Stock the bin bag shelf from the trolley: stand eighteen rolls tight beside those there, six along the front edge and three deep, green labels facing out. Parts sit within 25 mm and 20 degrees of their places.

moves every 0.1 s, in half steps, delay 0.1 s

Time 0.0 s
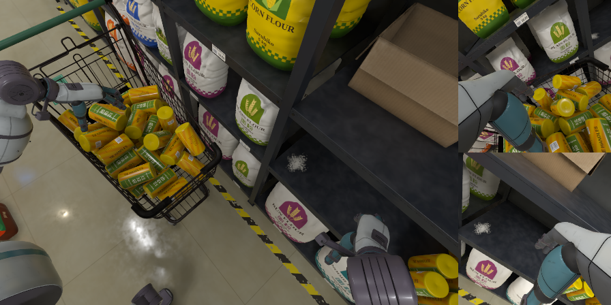C563 R578662269500600500573500569119t521486652i530630654m506630655e579649145 L393666368500600501427500432119t521513652i530370654m506370654e306679290

hold
R500494500 L500494500
R500480500e502470495 L500482500e501486502
R500462500502500499500e501444490 L500464500502500499500e502470499
R502444499e500430491 L500450500e501458502
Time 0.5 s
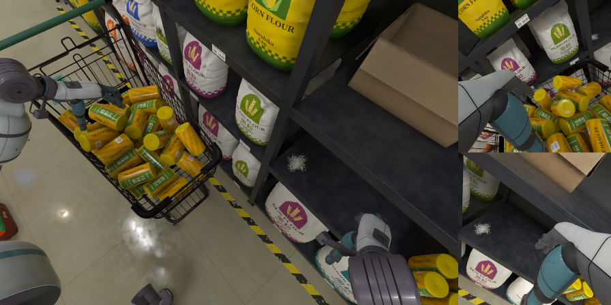C563 R578659269500600500573500569119t521486652i530630654m506630655e579647145 L393663368500600501427501432119t521513652i530370654m506370654e306678290

R499440498e500432496 L499444498e501454506
R500442500e498436497 L500444500e502454508
R500452500502500499500e494442494 L501452502e501458502
R500456500e493442492 L501456502499500498500e502460499
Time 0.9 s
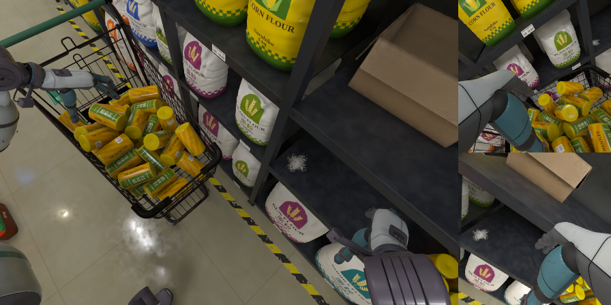C563 R578645269501600501573499569119t521486652i530630654m506630655e579629143 L393650368501600501427501432119t521513652i530370654m506370654e307666292

R500454500e492440493 L500456500e499460498
R500458500e490442494 L499458498e499460498
R500464500e489444492 L499462498e500460496
R500468500e486444492 L500466500501500502500e500460496
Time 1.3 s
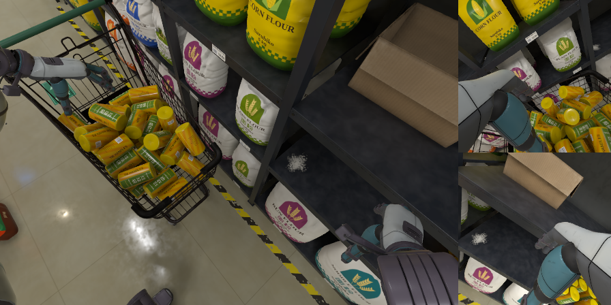C563 R578636269501600501573498569119t521486652i530630654m506630655e577617142 L393641368502600501427502432119t521513652i530370654m506370654e307657292

R500482500498500501500e483448491 L500476500e498464492
R500502500497500502500e487468493 L500494500499500503500e498476492
R500512500 L500506500
L500508500498500501500
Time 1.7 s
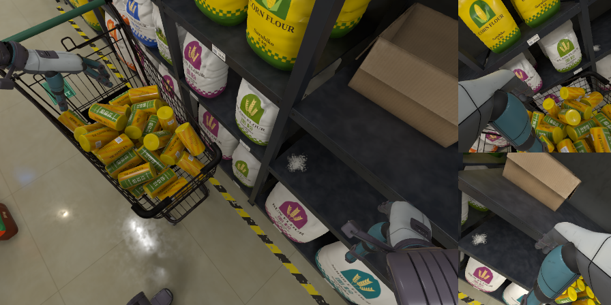C563 R578635269500600499573500569119t521486652i530630654m506630655e574610140 L393639368500600501427500432119t521513652i530370654m506370654e307652290

hold
R500490500
hold
E490498
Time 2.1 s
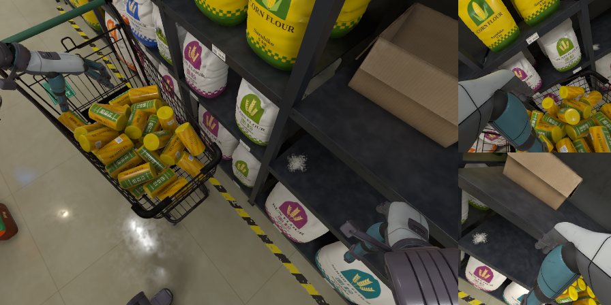C563 R578635269500600500573500569119t521486652i530630654m506630655e574610140 L393639368500600500427500432119t521513652i530370654m506370654e307652290

E465492
E436485
E417481
E419481
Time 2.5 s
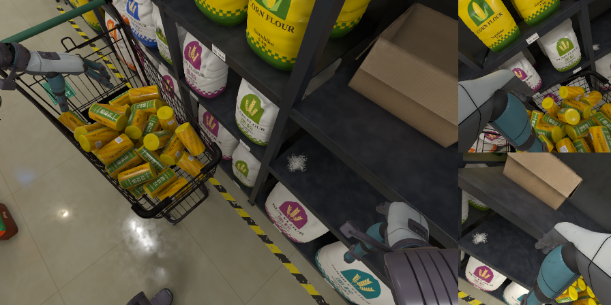C563 R578635269500600500573500569119t521486652i530630654m506630655e574610140 L393639368500600500427500432119t521513652i530370654m506370654e307652290

L500498500 E443487
hold
hold
hold
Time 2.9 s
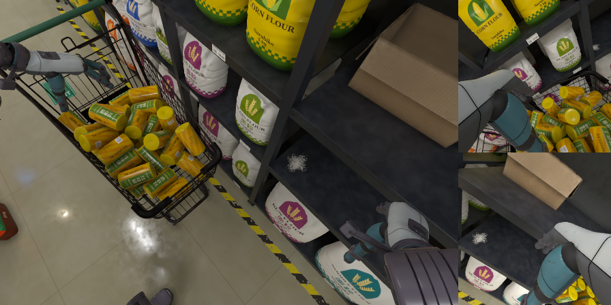C563 R578635269500600500573500569119t521486652i530630654m506630655e574610140 L393639368500600500427500432119t521513652i530370654m506370654e307652290

hold
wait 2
R483500492 L502500481
R465500483 L504500462
R448498472 L504498450
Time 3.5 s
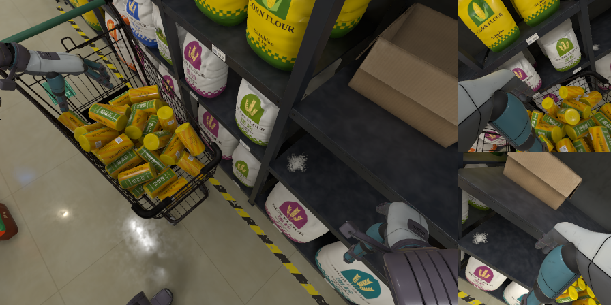C563 R577635269500600500573500569119t521486652i530630654m506630655e574610140 L394639367500600500427500432119t521513652i530370654m506370654e307652290

R439496468 L504496445
R439498468 L505498454
R445500473 L504500465
R457500480 L502500484
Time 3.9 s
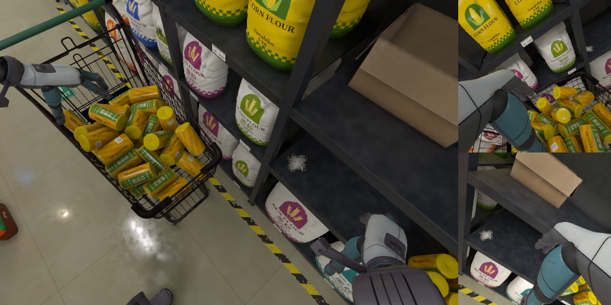C563 R565634262501600500573499568119t521486652i530630654m506630655e574610136 L395639356500600501427501431119t521514652i530370654m506370654e306656285

R470500487
R485500493
L500500500
hold
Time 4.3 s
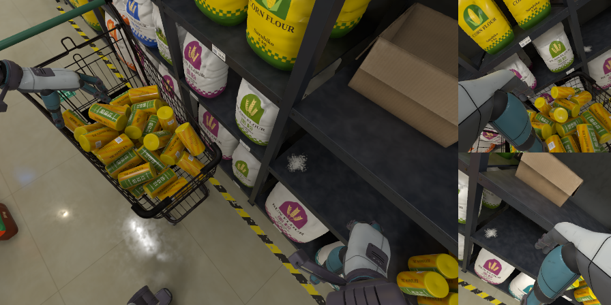C563 R558635259501600500573499569119t521486652i530630654m506630655e573610134 L395639354500600501427500432119t521514652i530370654m506370654e306656284

hold
R500500500 B500500501
B501502509
B502504524
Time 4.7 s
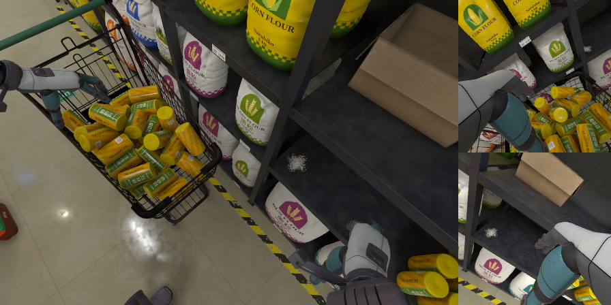C563 R558635259500600500573500569119t521486652i530630654m506630655e574610134 L394639354500600501427500431119t521513652i530370654m506370654e306656284

B502507541
B503510555
B504512565
B504512569
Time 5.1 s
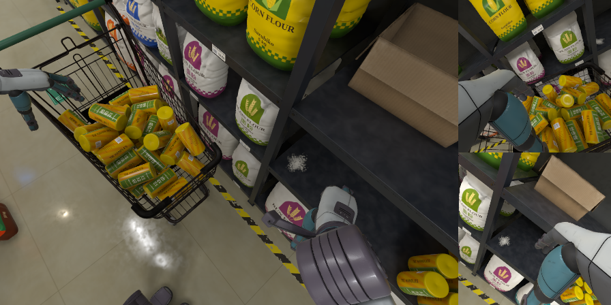C563 R546635280500600500563500578119t521486652i530630654m506630655e577610154 L371639353500600501437500422119t521514652i530370654m506370654e295656274

B504511567
B504510560
B503509549
B502506534
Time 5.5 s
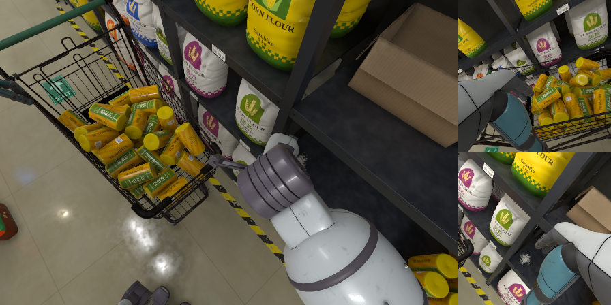C563 R521635310500600500546500589119t521486652i530630654m506630655e577610198 L335639345500600501454500411119t521514652i530370654m506370654e275656249

B501503517
hold
hold
hold
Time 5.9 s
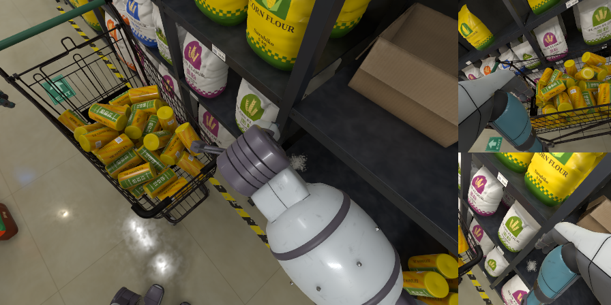C563 R517635314501600500543500590119t521486652i530630654m506630655e577610204 L330639344500600501457500410119t521514652i530370654m506370654e273656246

hold
hold
hold
hold
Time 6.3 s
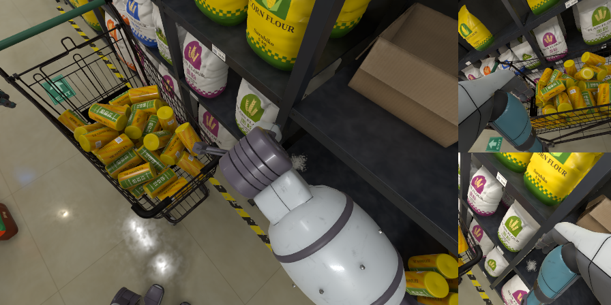C563 R517635314500600500543500590119t521486652i530630654m506630655e577610203 L331639344500600500457500410119t521514652i530370654m506370654e273656246

hold
hold
Lt500502500i500497499m500499500
Lt500511496i500489495m500492496
Lt500520489i500480488m500487491
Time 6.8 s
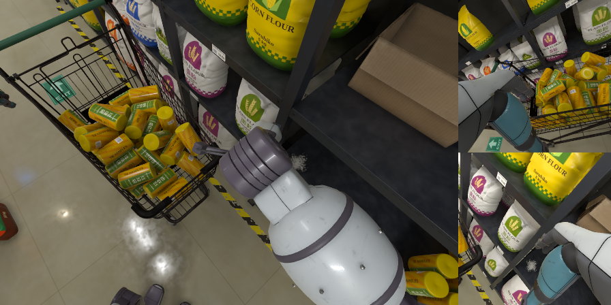C563 R517635314500600500543500590119t521486652i530630654m506630655e577610203 L331639344500600500457500410119t521514652i530370653m506370655e273656246

Lt500525483i500475482m500477483
Lt501521483i500479481m500476482
Lt502512488m500484487
Lt498505494m500492492
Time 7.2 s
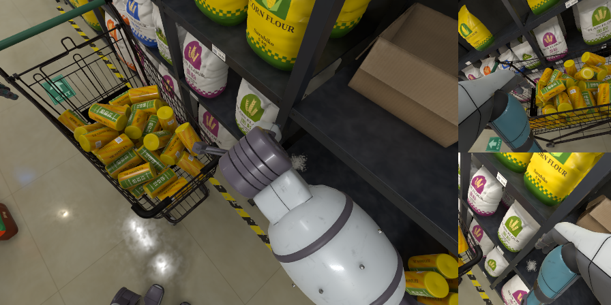C563 R517635314500600500543500590119t521486652i530630654m506630655e577610203 L331639344500600500457500410119t522539636i530345637m506347639e273656246

Lt499502497m500498497
Lt499499500i500502502m500501501
L506510513499500498500t500495503i500506505m500506505
L511524533499500494500t500493508i500509508m500509509
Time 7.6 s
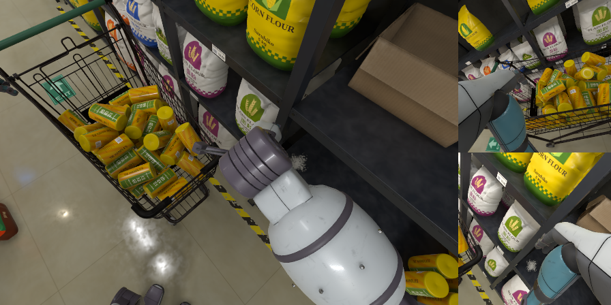C563 R517635314500600500543500590119t521486652i530630654m506630655e577610203 L331639344500600500457500410119t521544630i530341631m506340632e273656246

L518544557496498489500t500490510i500510509m500511510
L525558576493498485500t500488509i500511509m500511509
L531568591493498481500t500488507i500511508m500511508
L535576600494498478500i500512508m500511508
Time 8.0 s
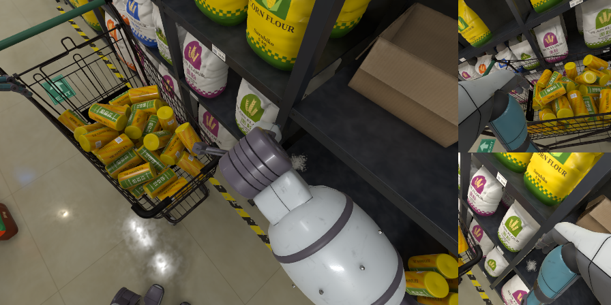C563 R517635314500600500543500590119t521486652i530630654m506630655e577610203 L335649357509600496457500409119t521532641i530354643m506354644e276657253

L537582604494498478500t500495503i500511508m500511508
L538582606494498478500t500498502i500511507m500512507
L538580606494498478500t500498502i500512506m500512504e552528560
L537580604494496478500t500496502i500512503m500511501
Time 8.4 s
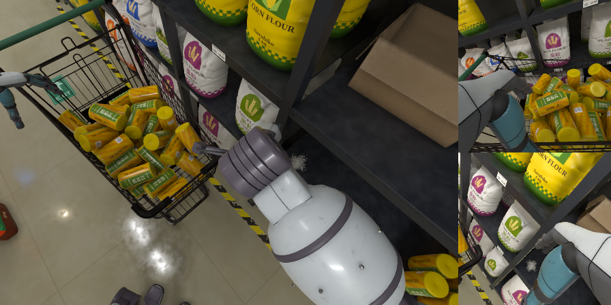C563 R517635314501600500543500590119t521486652i530630654m506630655e577610203 L343665379524596490458501409119t521524646i530367652m506368654e284660266

L535574596495496480500t500493503i500511501m500511500
L531566586496498481500t500491505i500505500m500510500
L525552569498498485500t500490505i500504500m500506500
L519542551498498489500t500489504i500504500m500504500
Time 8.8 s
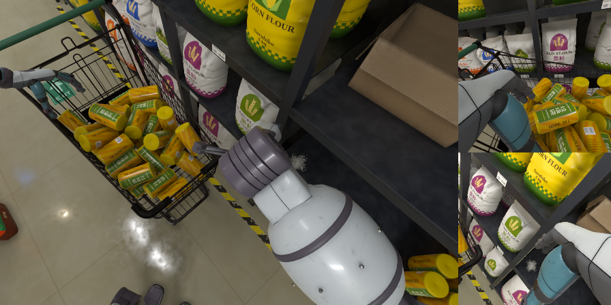C563 R517635314501600500543500590119t521486652i530630654m506630655e577610203 L350679396537592485460501409117t521518650i530380654m506380654e293663276

L513524529t500489502
L507510512
L501500502502498499500t500496500
Lt500496500
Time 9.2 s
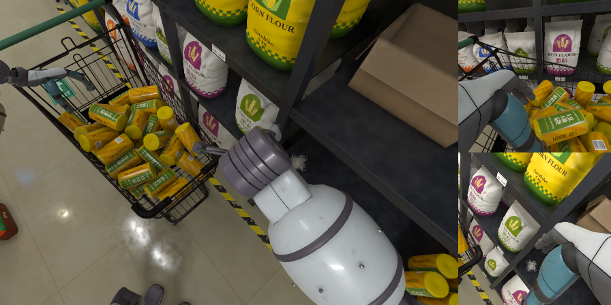C563 R517635314500600500543500590119t521486652i530630654m506630655e577610203 L353684404541590484460502408100t521504653i530384654m506384654e298665281

Lt500498500i500502500m500501500
L507514503i501500500m500500501
L516534507502502499500t500499500i500501500
L527558502i500499500
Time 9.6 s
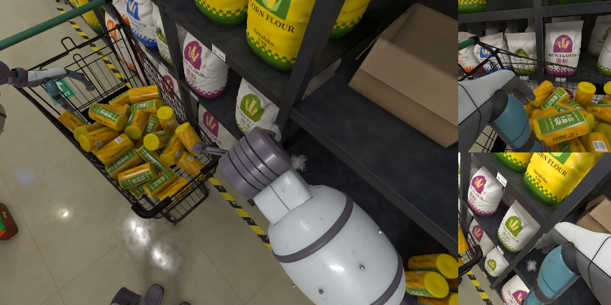C563 R517634314500600500543500590119t521486652i530630654m506630655e577610203 L354686404542589485461502408097t521502653i530384654m506384655e300666281

L537572496503502498500
L539578491m500500499
L533572489
L527556491
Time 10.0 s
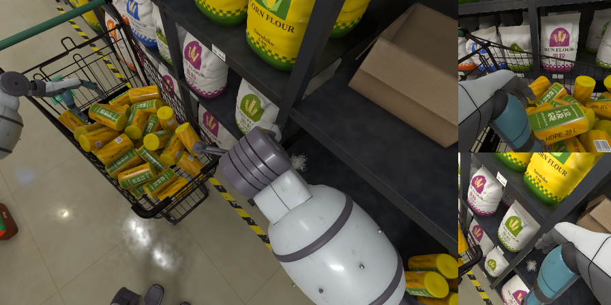C563 R517635314500600500543500590119t521486652i530630654m506630655e577610203 L360699404543589485459504409096t521501654i530384655m506384655e304671279

L521540492
L511522496
L503510498
hold
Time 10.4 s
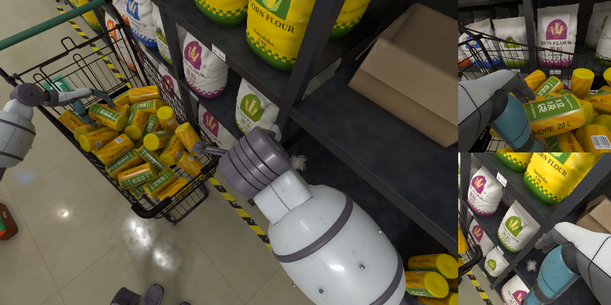C563 R517635314500600500543500590119t521486652i530630654m506630655e577610203 L365709402543589485460504409096t521501654i530384655m506384654e307675277

hold
Rt500501500i500499500m500499500 Lt500501500i500501500m500501500
Rt500504501i500496501m500496500 Lt500497500i500505500m500505500
Rt500507501i500493501m500492500 Lt500496500
Rt500509501i500491501m500490500 Li500505500m500505500
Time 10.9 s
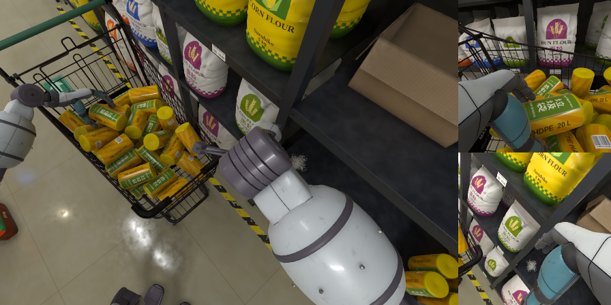C563 R517635314500600500543500590119t521488652i530628654m506629654e577610203 L365709402543589486460505409095t521501654i530385654m506385654e307675277

Rt500510500i500490500m500489500 Lt500497499i500505500m500505500
Rt500511500i500490500m500489500 Lt500497499i500506500m500505500
Rt500511500i500490500m500489500 Lt500496500i500506500m500505500
Rt500505500i500498500m500498500 Lt500494500i500505500m500505500
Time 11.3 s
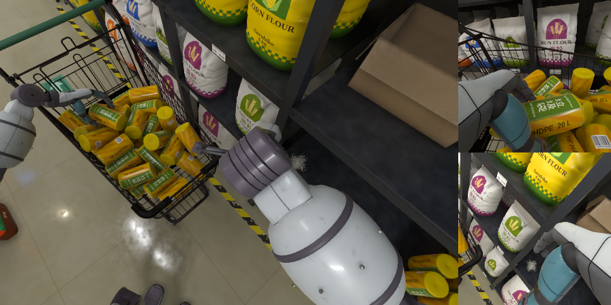C563 R517635314500600500543500590092t522502653i530614655m506614654e577610203 L365709402543589486460505409081t521495653i530393654m506392654e307675277

Rm500499500 Lt500494500i500505500m500505500
Rt500502500i500499500m500498500 Lt500495500i500505500m500505500
Rt500504500i500498500m500498500 Lt500499500i500505500m500505500
Rt500514500i500492500m500496500 Li500501500m500505500
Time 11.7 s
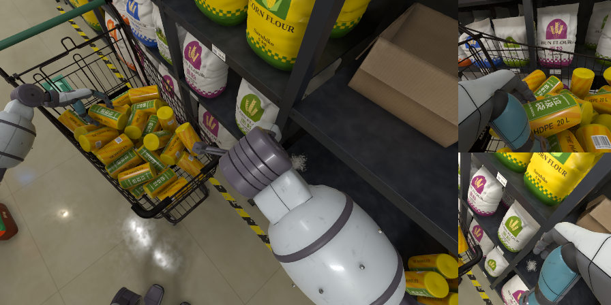C563 R517635314500600500543500590085t522506653i530612655m506611654e577610203 L365709402543589486460505409072t522490653i530398654m506398654e307675277

Rt500501500i500500499m500498500 Lm500505500
Ri500499500 Lt500498500i500501500m499500500
Lt500488500i500507500m500502500
Lt501479499i500513499m500504499
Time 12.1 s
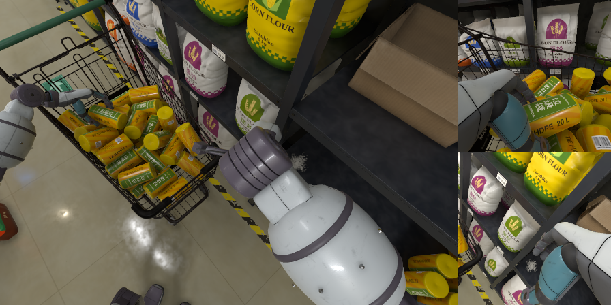C563 R517635314500600500543500590078t522510653i530609655m506608654e577610203 L365709402543589486460505409070t522490653i530399655m506401654e307675277

Lt501474497i500516498m501507498
R494500501501500506500t500499500 L497486502m500507498
R483498503501500513500 L493464504t502476497i500518497m500510498
R467498504501502525500 L487434506i500518498
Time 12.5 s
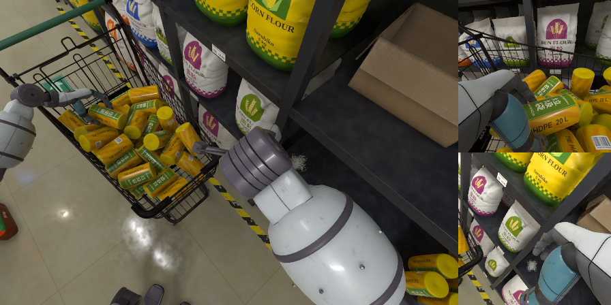C563 R516635314497600500543501590079t521508653i530608655m506608654e576610203 L364707402543589486460505409061t520484653i530401654m506403653e306674277

R454498505501502537500 L484410505e482478516
R443494506501502548500 L503396498516496495500m500507499
R437488508500504554500 L529396487535492488500
R431482506499506557500 L562410467545488485500
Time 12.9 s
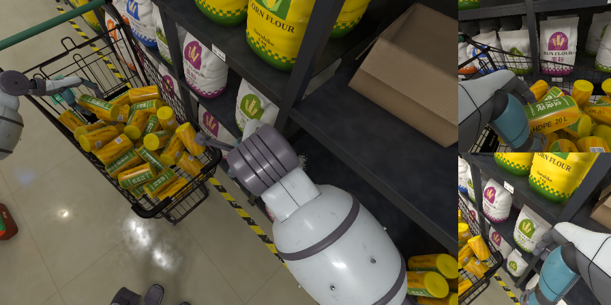C563 R504633316469595501542513590080t521508653i530608655m506608654e575615203 L364688403544589494462513409055t520482653i530405655m506407653e304673275

R429474506497508558500 L587420454544488483500t504476496i499517497m500508499
R431466506496510559500 L606434448539488483500e568572424
R437462508493510558500 L612442446537490484500e586570429
R442458509490510557500 L617450446533492485500e593564434
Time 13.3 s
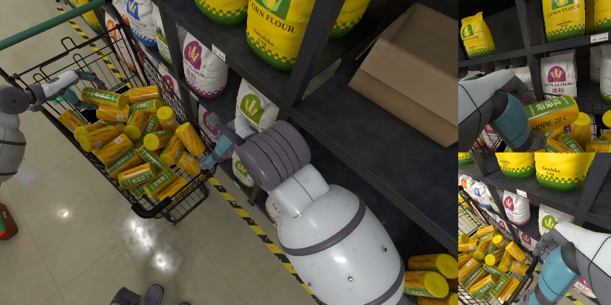C563 R488626317433575501538533586080t521508653i530608655m506608654e573622203 L383672395553581525473544415053t521481653i529406654m506408654e317687259

R444452508487510557500 L619452445529492487500e601558439
R449448508486510555500 L619458442528492488500e611552440
R456444508485510556500 L619462442525492487500
R463440508484512554500 L617464443523494488500e586530448
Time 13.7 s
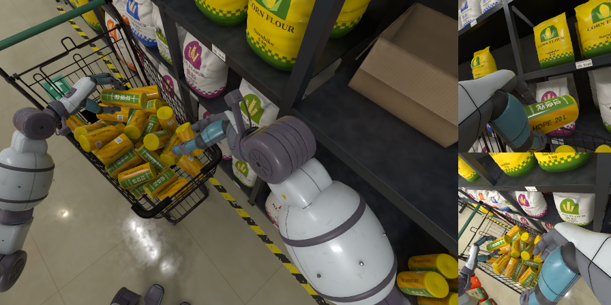C563 R475614319409542501526555579080t521508653i530608655m506608655e570628207 L408661384557569545483564425052t521481653i529407654m505409654e340699246

R466440509481512554500 L617468443520494490500e543514463
R470438511479512555500 L608472447518496491500e522506475
R477436516478510553500 L594474455516496492500e522506482
R484440519477510551500 L576482463512498493500e522506487
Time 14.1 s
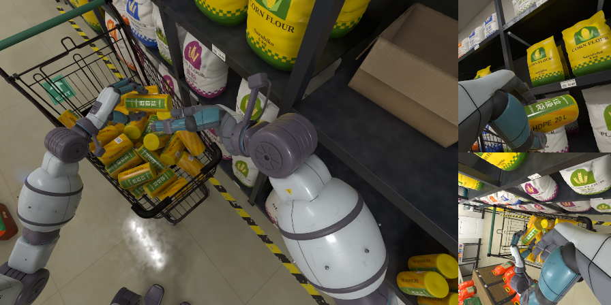C563 R468601320401509505510571570080t521508653i530608655m506608655e568632209 L430655374558559556490574434052t521481653i529407654m505409654e348701241

R488438519477510551500 L560486471509498495500e520504490
R494438520475510552500 L536490483505500497500e513502494
R500442523473510552500 L515494493e504500500
R502446527472510550500 L502500499e497500502
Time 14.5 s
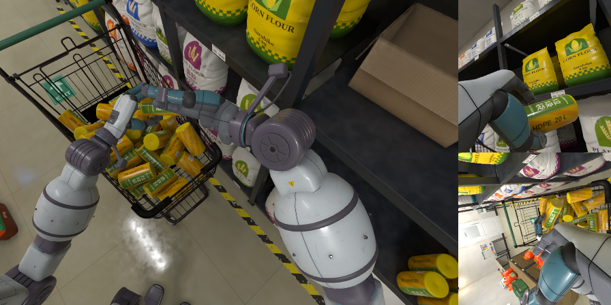C563 R466584326406469516482582554080t521508653i530608655m506608655e563639213 L443651368559552561493579439052t521481653i529407654m505409654e353702238

R505446527473508549500 Le494500501
R509450530472508550500
R516454530469508549500
R520458533469508549500
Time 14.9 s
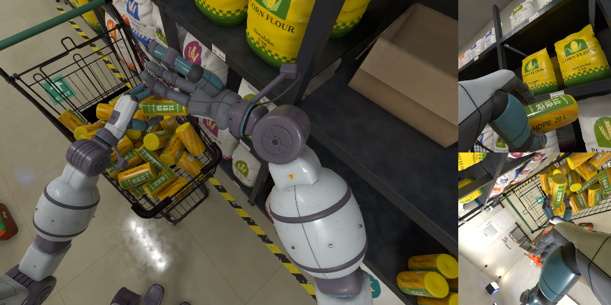C563 R468572333424443531455581537080t521508653i530608655m506608655e560642217 L443651368559552561493579439052t521481653i529407654m505409654e352702238

R521460534471508548500
R522466536470506546500
R525472538468506547500
R528476539468506547500
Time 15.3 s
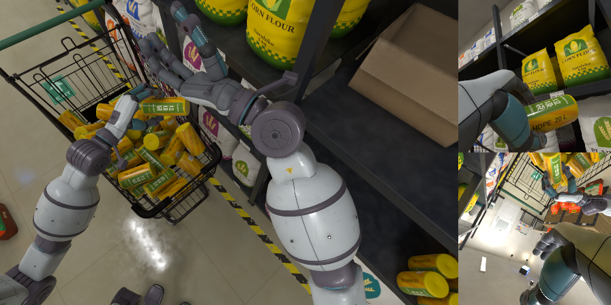C563 R474563341448430549430568522080t521508653i530608655m506608655e558643220 L443651368559552561493579439052t521481653i529407654m505409654e352702238

R528478539468506547500
R528484539468506547500
R529492541467504546500
R529500541467504546500
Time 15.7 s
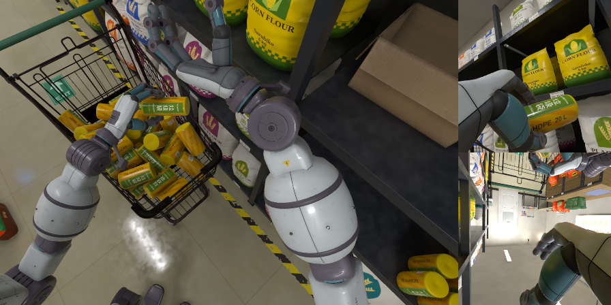C563 R481559351475431568411543511080t521508653i530608655m506608655e560639221 L443651368559552561493579439052t521481653i529407654m505409654e352702238

R529500541467504546500
R528506542467504546500
R527510540467504546500
R524516539464504545500
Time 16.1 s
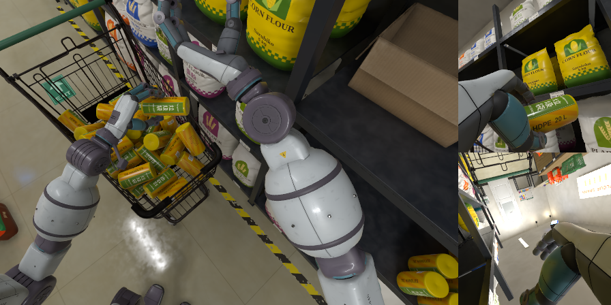C563 R487560360496443582402517507080t521508653i530608655m506608655e564631222 L443651368559552561493579439052t521481653i529407654m505409654e352702238

R523520538464504545500
R522524536466504544500
R519532535466504544500
R518534534464504545500
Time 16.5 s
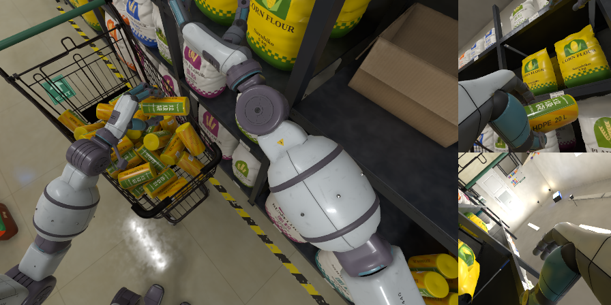C563 R493565369514468594402485509080t521508653i530608655m506608655e571612222 L443651368559552561493579439052t521481653i529407654m505409654e352702238

R515538533464504545500
R509542530464506545500
R505544527464506545500
R501544525464506545500
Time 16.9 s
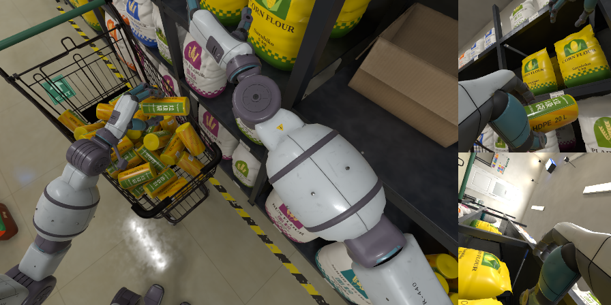C563 R496575376522500597412457520080t521508653i530608655m506608655e572600225 L443651368559552561493579439052t521481653i529407654m505409654e352702238

R497550523463506543500
R494552520463506543500
R491552517463508543500
R488554512463508543500
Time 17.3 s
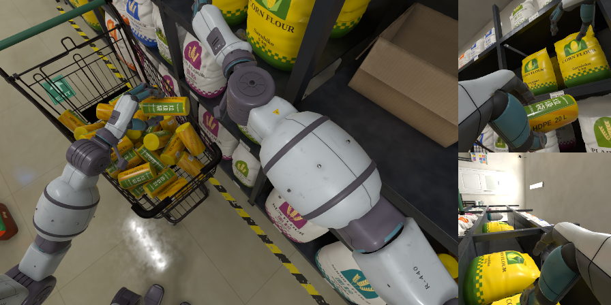C563 R496589381520537591434437541080t521508653i530608655m506608655e570592231 L443651368559552561493579439052t521481653i529407654m505409654e352702238

R485556509462508542500e491470524
R478556506462510542500e489470525
R473556502462512542500e488474526
R471556499461512540500
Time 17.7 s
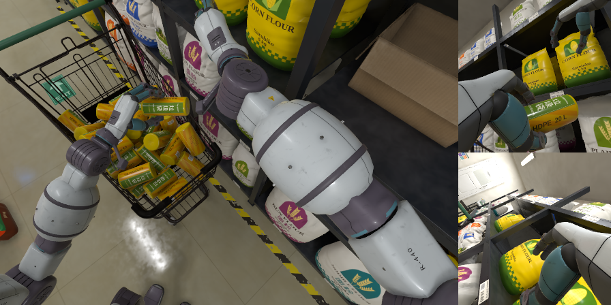C563 R492600383511563577454434560080t521508653i530608655m506608655e569588234 L443651368559552561493579439052t521481653i529407654m505409654e352702238

R469558495460510538500
R464552491460512538500
R459552487457514537500
R457554484456514536500e482484532 Lt502476497i500516497m501506500
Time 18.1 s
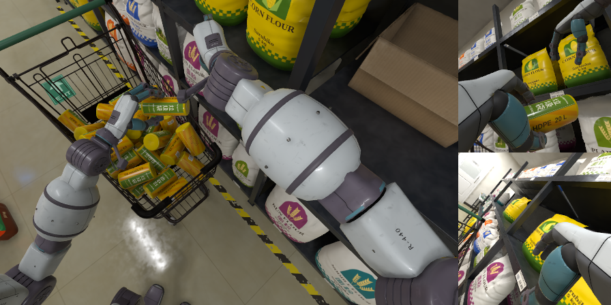C563 R485613381495583555478445581080t521508653i530608655m506608655e566585240 L443651368559552561493579439052t521481653i529407654m505409654e352702238

R454550481458514535500e481486530
R449546477457514533500
R443542476456514531500
R445540475457512526500
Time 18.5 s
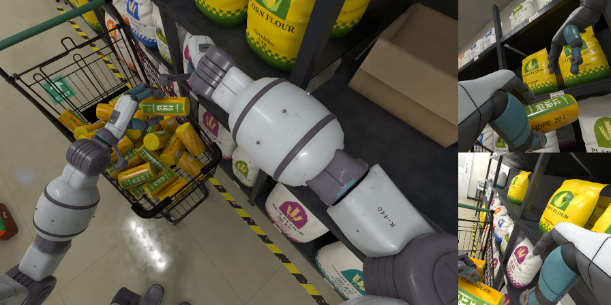C563 R473626375474594524501475597080t521508653i530608655m506608655e560583249 L443651368559552561493579439052t521481653i530407654m506409655e352702238

R449532477462512523500e477498532
R458522481469510519500
R467518485476506514500
R480512491486504508500
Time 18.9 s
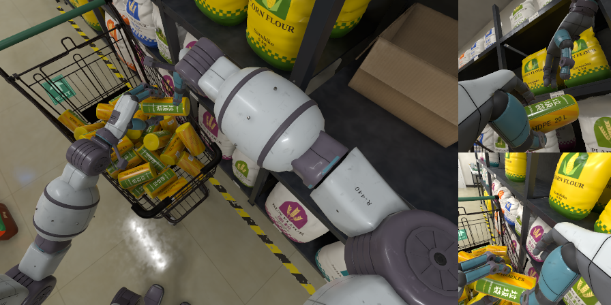C563 R462632369460592502511502599080t521508653i530608655m506608655e556584254 L443651368559552561493579439052t521481653i530407654m506409655e352702238

R492504495495502503500
hold
hold
R496512505495494503500t500501500m500499500
